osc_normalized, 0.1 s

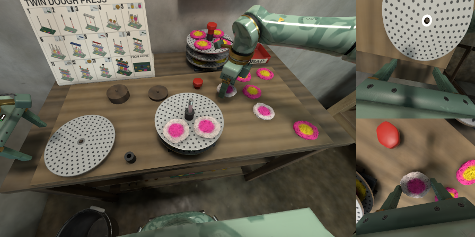R 570 -241 53, -1 0 -100, 71 -70 -1, 75. L 423 379 69, 0 0 -100, -100 -1 0, 93. Base. Head -7 56. Camera 205 -9 430, 55 -7 -83, -12 -99 0

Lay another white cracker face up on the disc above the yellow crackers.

[-0.027, 0.123, 0.091, 0.001, 0.000, 0.006, -0.33, 0.000, 0.000, 0.000, 0.000, 0.000, 0.000, -0.69, 0.000, 0.000, 0.000, 0.000, 0.000]
